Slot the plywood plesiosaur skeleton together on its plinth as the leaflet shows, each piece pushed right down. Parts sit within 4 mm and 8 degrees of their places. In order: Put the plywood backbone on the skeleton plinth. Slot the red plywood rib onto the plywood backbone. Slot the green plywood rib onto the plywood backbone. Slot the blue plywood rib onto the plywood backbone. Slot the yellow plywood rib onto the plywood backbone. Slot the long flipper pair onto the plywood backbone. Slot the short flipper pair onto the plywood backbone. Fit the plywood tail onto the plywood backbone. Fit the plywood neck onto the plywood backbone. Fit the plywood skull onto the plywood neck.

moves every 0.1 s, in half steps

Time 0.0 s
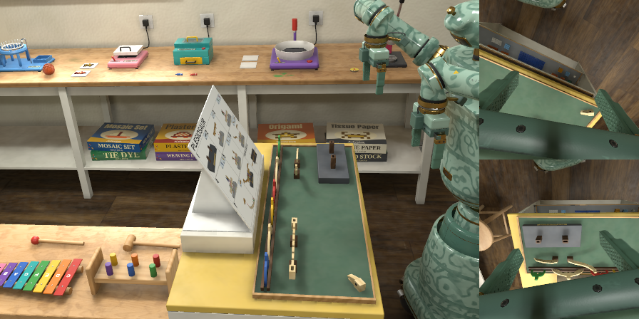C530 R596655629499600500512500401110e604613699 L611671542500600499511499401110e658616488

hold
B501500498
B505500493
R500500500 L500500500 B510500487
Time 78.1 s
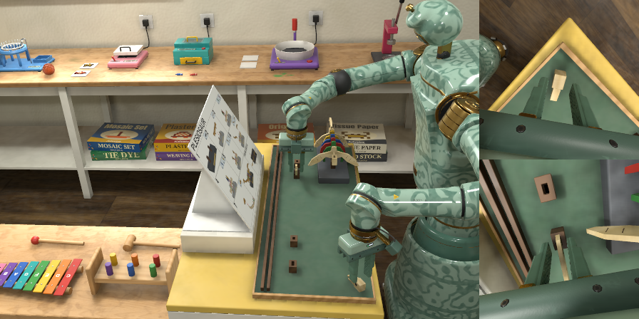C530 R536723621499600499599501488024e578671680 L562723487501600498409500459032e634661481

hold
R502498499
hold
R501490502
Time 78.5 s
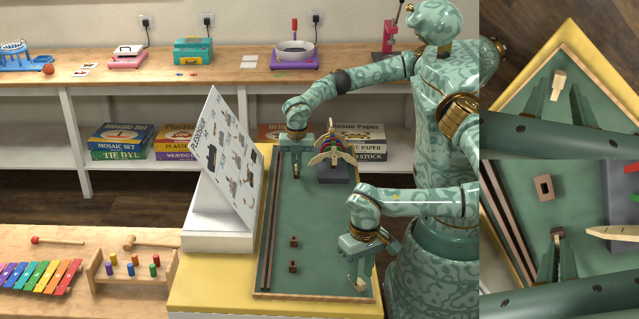C530 R536723620500600499599500488005e578671680 L562723487501600498409500459032e634661481

R501474502
R500450500
R500428500498500501500
R508414499
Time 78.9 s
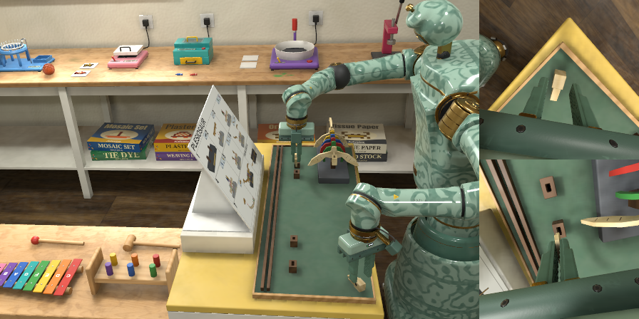C530 R536711621499600498599501488005e577665681 L562723487501600498409500459032e634661481

R520410496497498499500
R538420488497498499500
R564440481496500500500
R582464478496500500500
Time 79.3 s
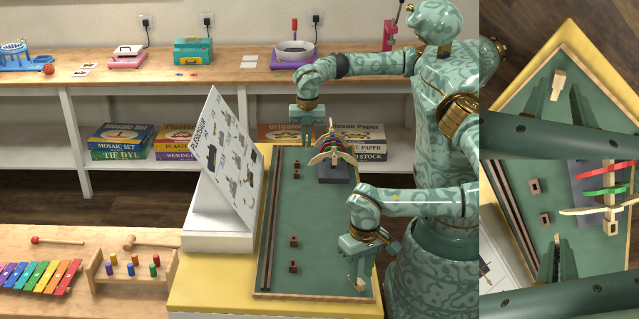C530 R546697618498600496599501489005e577657684 L562723487501600498409500459032e634661481

R593484477
R590500476497498497500
R580510478
R559518485
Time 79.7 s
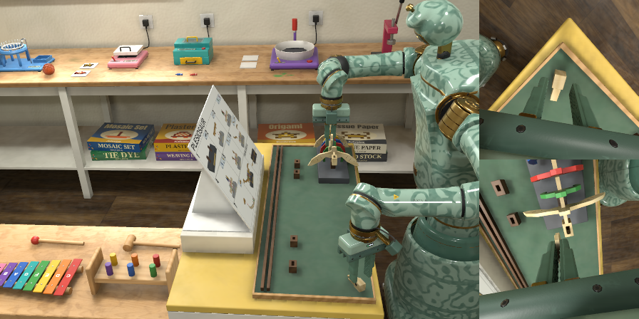C530 R564697613499600494600501490005e577659686 L562723487501600498409500459032e634661481

R532520493
R512518497
hold
hold
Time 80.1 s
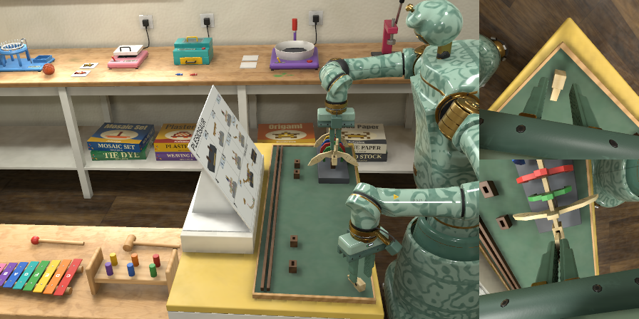C530 R566700613499600494600500490005e577662686 L562723487501600498409500459032e634661481

hold
R502502499
R501506497
R501508497
R500508500
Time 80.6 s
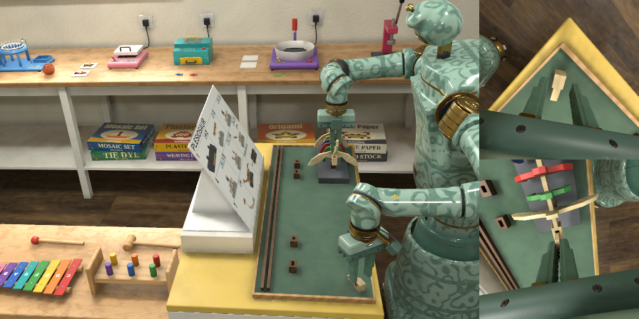C530 R566701612499600494600500490005e577663685 L562723487501600498409500459032e634661481

R501508502
R501510502
R500510500
R500508500
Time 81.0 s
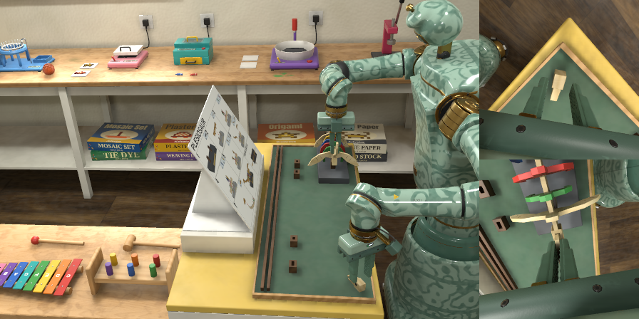C530 R566703613499600494599500490005e578665686 L562723487501600498409500459032e634661481

hold
hold
hold
R502504499e502512499 L500508500
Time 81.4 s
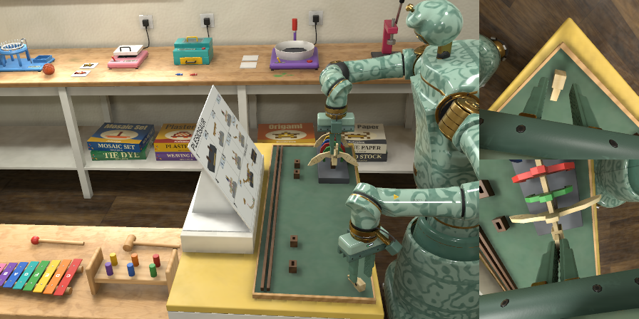C530 R566704613499600494599500490005e578665686 L562723487501600498409500459032e634661481

R502510499 L500516500
R500512500 L501524502
R500510500 L501526502
L500522500
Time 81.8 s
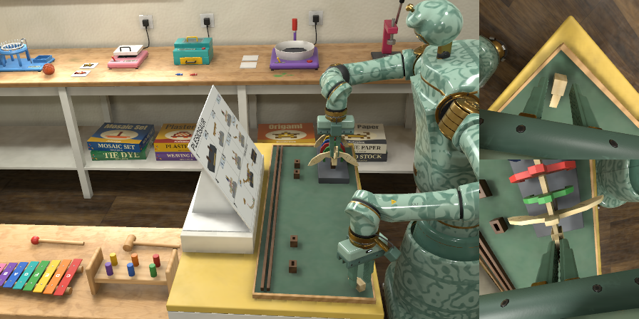C530 R566706612499600494599500490005e578667685 L562728487501600498409500459032e633660481

R503502501500500500513 L502516499
L502510499
R500498500 L500504500500500500468
R500480500
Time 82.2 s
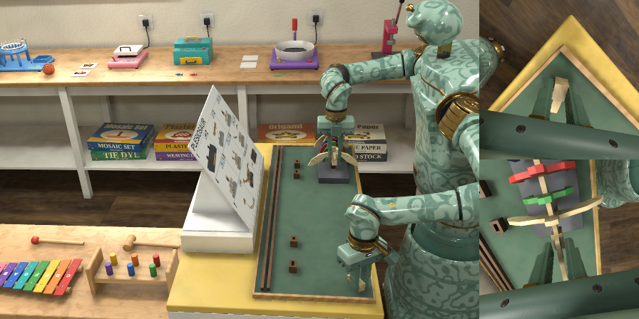C530 R566706613499600494599500490018e578668685 L562731487501600498409500459017e632660481

R501464502
R503456512
R504454529
R508456558
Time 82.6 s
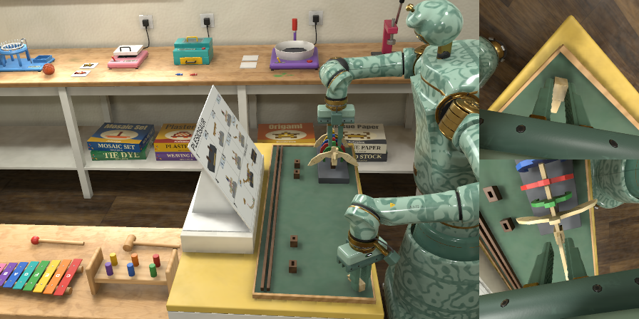C530 R567697617499600494600500490018e578662688 L562731487501600498409500459018e632660481

R511460585 L501496502
R513462599 L501478502500504500500
R513464601 L501458502500510500500
R514468597 L502448499500522500500
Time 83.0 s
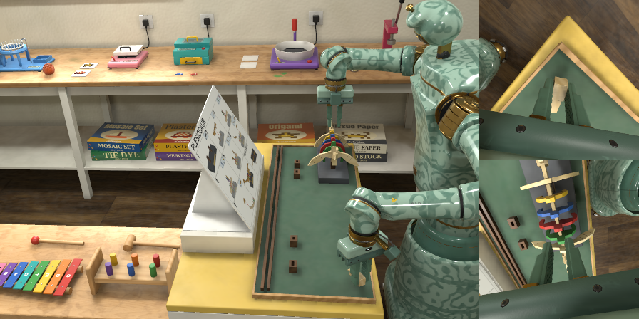C530 R569689637499600494600501490018e582658706 L562725487501600498407500463018e633660481

R512472588 L502446499500532500500
R509478566 L501448502500536500500
R506486543 L500448500500538500500
R502492521 L502450499499538498500
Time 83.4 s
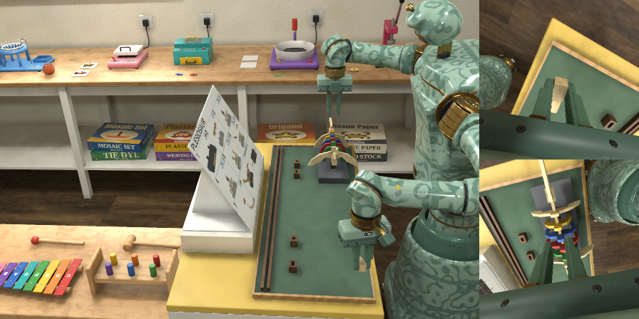C530 R570686649499600494600500490018e587655718 L562714487500600498401500490018e634660481

L502450499499538498500
L500450500500538500500
R502500499 L500448500502538499500
L500448500500536500500
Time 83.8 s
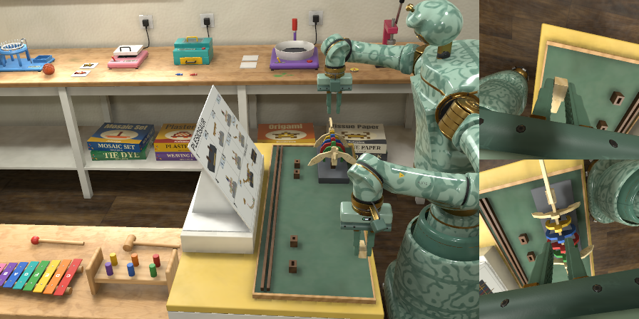C530 R570685650499600494600500490018e588654719 L562703487501600499402501517018e633659481

L500448500500536500500
L501448502500538500500
L501450502499538498500
L502450504499538498500
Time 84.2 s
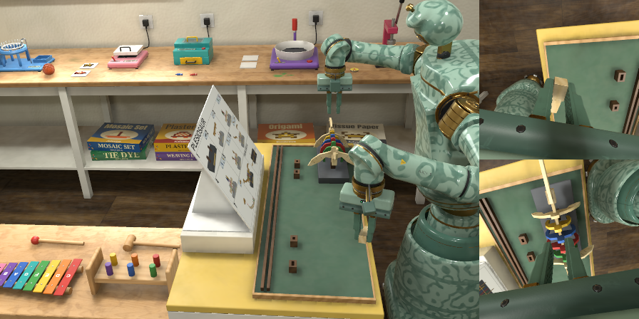C530 R570685650499600495600500490018e588654719 L562692488501600498410502544018e631657481

L501450506500538500500
L501452513500538500500
L502454521500538500500
L502460530500536500500
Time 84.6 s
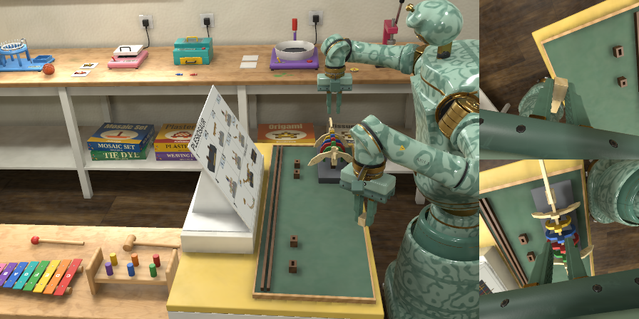C530 R570685650499600495600500490018e588654719 L562682491500600498426501567018e628655482

L501468539499536498500
L500478546501538497500
L501486548502538499500
L502492549500538500500
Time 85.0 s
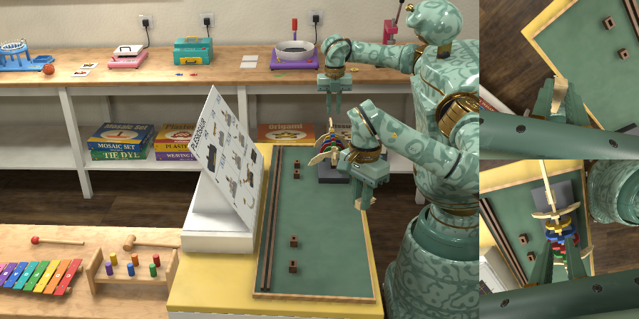C530 R570685650499600495600500490018e588654719 L562678500501600498447502585018e625653482

L503496551500538500500
L501498552502538499500
L501500552502538499500
L503500551500536500500
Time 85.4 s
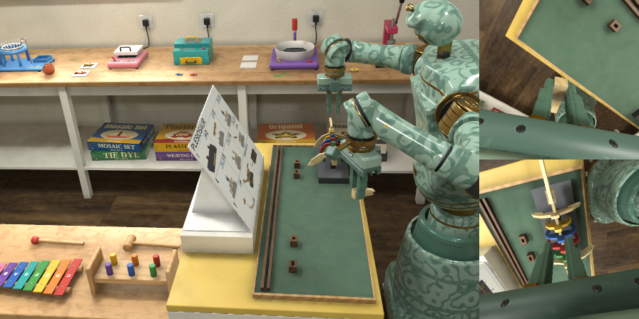C530 R570685650499600495600500490018e588654719 L562678511501600498473502596018e622651483

L503498551500536500500
L503498551502538499500
Re500498500 L502498549503538501500e483484505
L502500549503538501500
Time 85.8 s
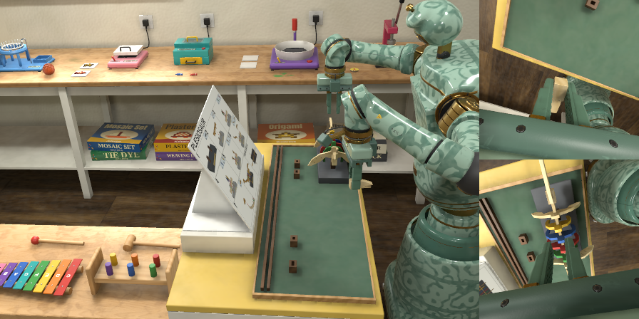C530 R570685650499600495600500490018e588654719 L562678522500600499500501600018e618649484

L502498549500538500500
L503500551500538500500
L501498552502536499500
L501498552502536499500
